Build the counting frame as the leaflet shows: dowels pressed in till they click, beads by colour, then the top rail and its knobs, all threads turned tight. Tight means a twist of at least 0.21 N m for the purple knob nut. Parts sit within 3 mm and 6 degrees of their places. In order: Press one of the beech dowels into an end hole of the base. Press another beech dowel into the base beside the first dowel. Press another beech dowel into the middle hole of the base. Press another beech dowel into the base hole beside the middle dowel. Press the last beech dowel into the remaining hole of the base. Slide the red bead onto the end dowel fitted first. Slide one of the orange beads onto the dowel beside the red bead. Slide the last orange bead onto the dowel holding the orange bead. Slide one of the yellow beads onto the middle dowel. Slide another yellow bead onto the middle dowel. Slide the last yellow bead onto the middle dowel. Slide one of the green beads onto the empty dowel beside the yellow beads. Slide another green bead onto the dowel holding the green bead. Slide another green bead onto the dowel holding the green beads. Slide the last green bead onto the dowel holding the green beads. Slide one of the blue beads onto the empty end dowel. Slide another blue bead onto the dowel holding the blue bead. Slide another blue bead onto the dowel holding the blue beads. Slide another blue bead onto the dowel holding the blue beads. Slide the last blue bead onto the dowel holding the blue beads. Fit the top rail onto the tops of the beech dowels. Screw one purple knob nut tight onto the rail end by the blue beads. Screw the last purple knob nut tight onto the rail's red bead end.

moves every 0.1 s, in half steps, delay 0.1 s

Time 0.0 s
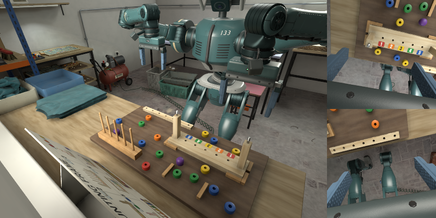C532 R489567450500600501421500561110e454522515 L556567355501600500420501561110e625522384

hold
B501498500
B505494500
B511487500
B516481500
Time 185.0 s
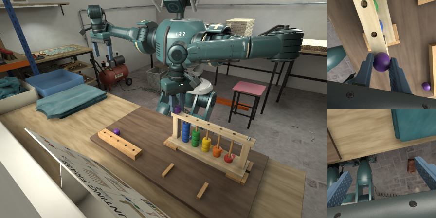C532 R420567494501600501421500562110e406539562 L513592394500600500402500480027e588532383

L500498498498616500500e500502500
L500498498498616500500
L500498498498616500500
L500498498500616500500e502500500
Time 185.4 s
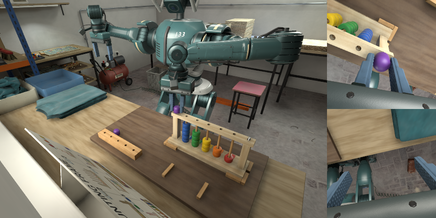C532 R420567494501600501421500562110e406539562 L513592394500600500414500552027e588533383

L500500500500614500500
L500500500498600499500
L500498500498580500510
L500498500500546500500
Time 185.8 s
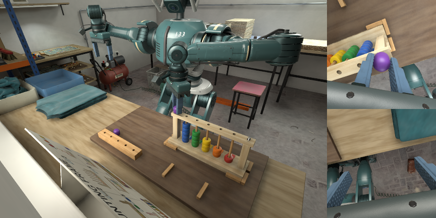C532 R420567494501600501421500562110e406539562 L513593394500600500474500597027e588534383

hold
L500500500
L500500500500496500500
L500500500500470500500
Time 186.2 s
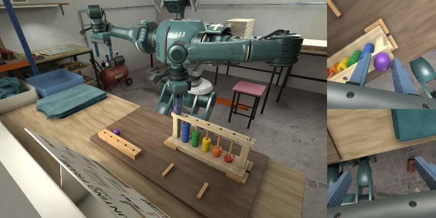C532 R420567494501600501421500562110e406539562 L513592393500600500486500599037e588535382

L500500500500438500500
L500500500500410500500e500490502
L500500500500394500500
L500500500500386500500
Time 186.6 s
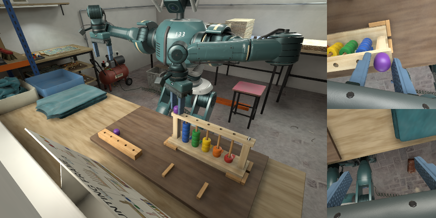C532 R420567494501600501421500562110e406539562 L513592393500600500433500574037e588533383

L500500500500384500500
L500500500500384500500e500488502
L500500500500384500500
L500500500500384500500
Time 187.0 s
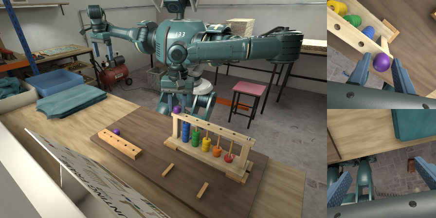C532 R420567494501600501421500562110e406539562 L513592393500600499400500510037e588533383

L500500500500384502500
L500500500500384502500e502494501
L500500500500384500500
L500500500502384500500
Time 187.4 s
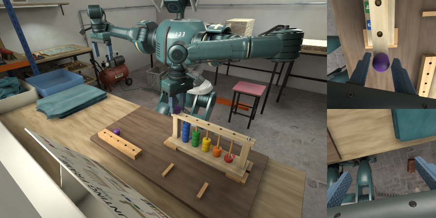C532 R420567494501600501421500562110e406539562 L513592393500600499435499424037e587531383

L500500500502384500500e500492502
L500500500500384500500
L500500500500384500500
L500500500500384500500e500492502
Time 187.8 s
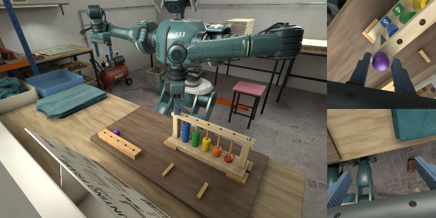C532 R420567494501600501421500562110e406539562 L513592393500600500513500401037e587530383

L500500500500384500500
L500500500500386500500
L500500500500384500500e500490502
L500500500500384500500
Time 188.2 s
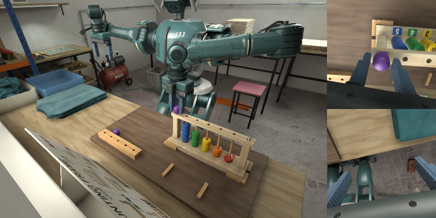C532 R420567494501600501421500562110e406539562 L513592393500600500583500445037e587528384

L500500502500384500500
L500500500500384500500e499490502
L500500500500384500500
L500500500500384500500
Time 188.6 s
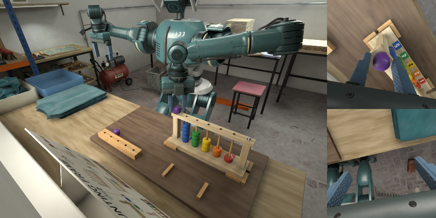C532 R420567494501600501421500562110e406539562 L513592393500600500597500526037e587526384

L500500500500388500500
L500500500500402500500e499490502
L500500500500420500488
L500500500500454500500
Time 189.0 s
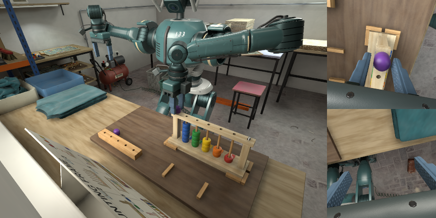C532 R420567494501600501421500562110e406539562 L513592393500600499556501583033e587525385

L500500500500484500500
L500500500500498500496
hold
hold
L500500500500530500500
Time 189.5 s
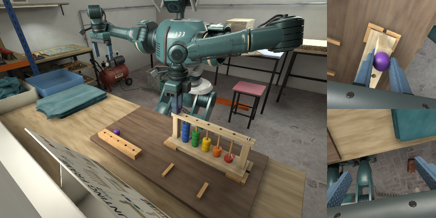C532 R420567494501600501421500562110e406539562 L514592393500600499549501587027e587525385

L500500500500564500500
L500500500500590500500e500502500
L500500500500606500500
L500500500500614498500
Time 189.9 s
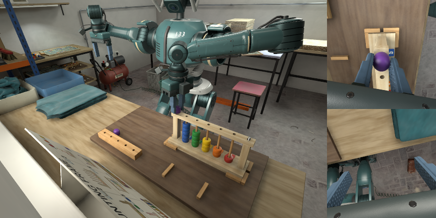C532 R420567494501600501421500562110e406539562 L514592393500600499590501544027e587526384

L500500500500616498500
L500498500500616500500e498508499
L500498500500616500500
L500498500500616500500
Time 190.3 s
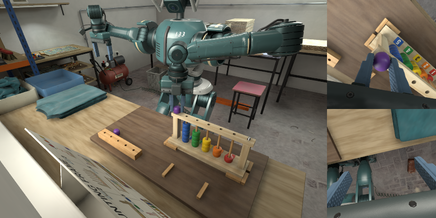C532 R420567494501600501421500562110e406539562 L513592394500600500592500461027e587528384

L500498498500616500500e498506499
L500498498500616500500
L500498500498616500500e500502500
L502500500498616500500
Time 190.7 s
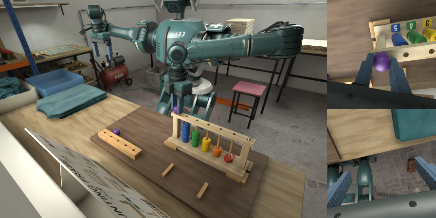C532 R420567494501600501421500562110e406539562 L513592394500600500532500405027e587530383

L502498500498616500500
L501498498500616498500e500504498
L500500498500616498500
L500500498498616500500
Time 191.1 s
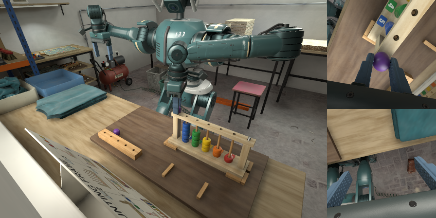C532 R420567494501600501421500562110e406539562 L513592394500600500460500408027e588531383

L502500500498616500500e500506500
L501498498498616500500
L501498498500616500500e500502500
L500498498500616500500
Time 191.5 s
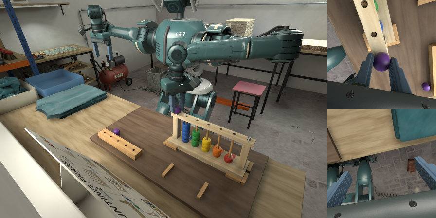C532 R420567494501600501421500562110e406539562 L513592394500600500402500480027e588532383

L500500498498616500500
L500500498498616500500e500502500
L500498498498616500500
L501498498500616500500
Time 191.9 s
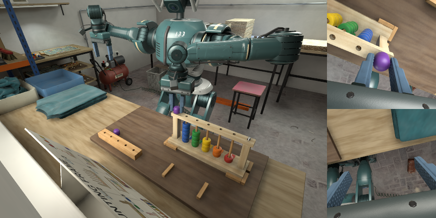C532 R420567494501600501421500562110e406539562 L513592393500600500420500560027e588533383

L502498500500614500500
L500498500498600499500e496500499
L500500500498580499510
L500498500500546500500
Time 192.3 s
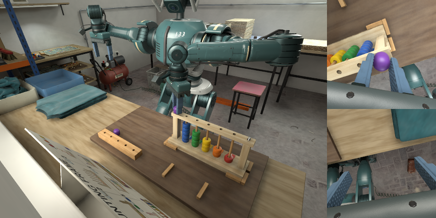C532 R420567494501600501421500562110e406539562 L513592393500600499480501598029e588534382

L500498500500516500500
hold
L500502500500496500500
L500500500500470500500
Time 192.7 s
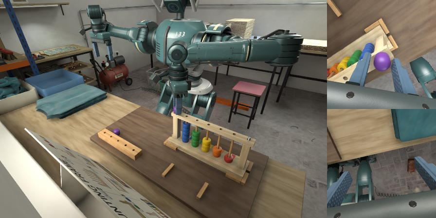C532 R420567494501600501421500562110e406539562 L513592393500600500487500599037e588535382

L500500500500438500500
L500500500500410500500e500490502
L500500500500394500500
L500500500500386500500
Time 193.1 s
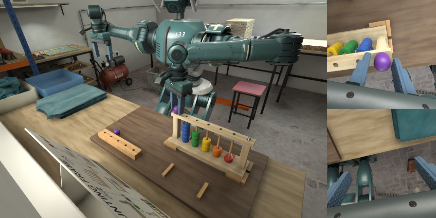C532 R420567494501600501421500562110e406539562 L513592393500600499433501574037e588533383

L500500500500384500500
L500500500500384500500e500494500
L500500500500384502500
L500500500500384502500e503488503
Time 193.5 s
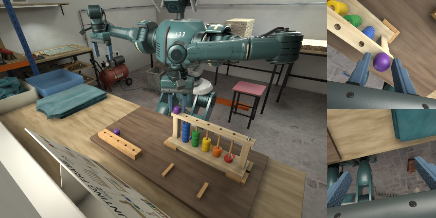C532 R420567494501600501421500562110e406539562 L513592393500600499400500499037e588533383

L500500500502384500500
L500498500500384500500
L500500500500384500500
L500500500500384500500e502490501
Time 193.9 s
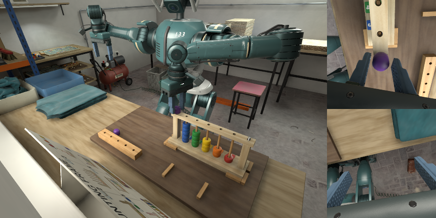C532 R420567494501600501421500562110e406539562 L513592393500600499427500432037e587531383

L500500500500384500500
L500500500500384500500
L500502500500384502500
L500500500500384502500e499494502
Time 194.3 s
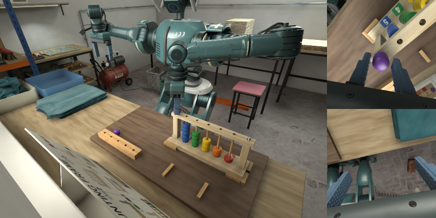C532 R420567494501600501421500562110e406539562 L513592393500600500514500401037e587530383

L500500502500386500500
L500500500500386500500e499488502
L500500500500384500500
L500498500500384500500
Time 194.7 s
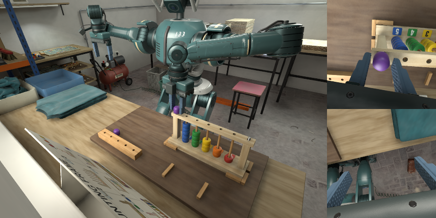C532 R420567494501600501421500562110e406539562 L513592393500600499583500444037e587528384

L500500500500384500500e499490502
L500500500500384500500
L500500500500384500500
L500500500502384500500
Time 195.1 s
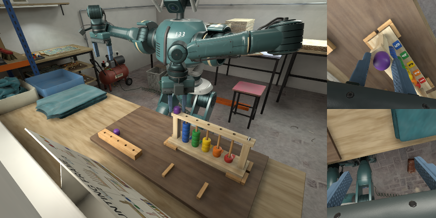C532 R420567494501600501421500562110e406539562 L514592393500600499597500526037e587527384

L500500500500388500500e499488502
L500500500500400500500
L500500500500420500487
L500500500500454500500
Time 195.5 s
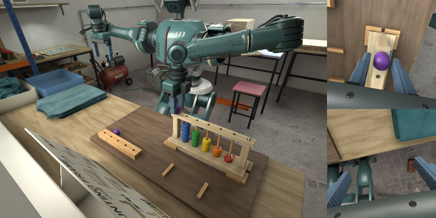C532 R420567494501600501421500562110e406539562 L514592393500600500556500583035e587525384

L500500500500484500500
hold
hold
L498500500500500500497
L498500500500500500497
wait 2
L500500500500530500500
